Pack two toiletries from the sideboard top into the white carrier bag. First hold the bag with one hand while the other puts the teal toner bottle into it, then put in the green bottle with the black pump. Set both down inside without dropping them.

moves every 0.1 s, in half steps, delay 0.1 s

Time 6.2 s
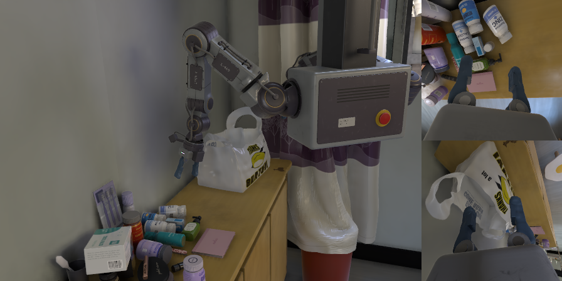C516 R562589638463592511570536438056e609519581 L468614531469595500567521572060e487502520

R437568492522480498500e480528498 L456570374510454515500e445566473
R441564492520482498500e486528501 L460566373511456515500
R449556493518484496500e488528503 L466556379513460513500e455562452
R457546492516488496500e490528503 L473546390513466511500e464558465
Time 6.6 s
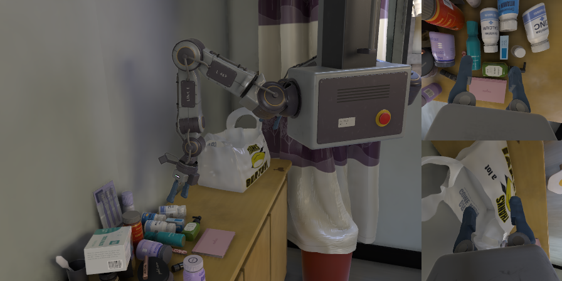C516 R553599637462591517577541450056e606524581 L461625512463593498546521586060e479513515

R467536495512492499500 L479532412511474509500e476544478
R478524496508494499500 L486522435509482505500
R488514499 L492512461504488504500
hold
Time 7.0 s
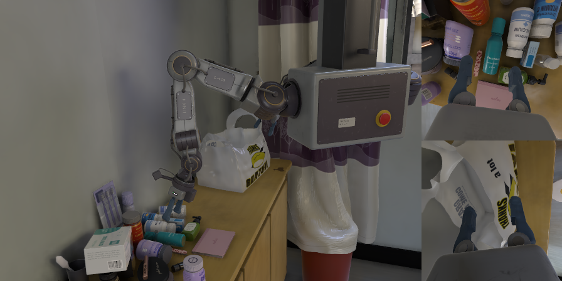C516 R548604636462590520579543456056e605527582 L459630499460592498534517592060e476519511

hold
hold
hold
hold
R494518503500500500497 L502516502500500500495
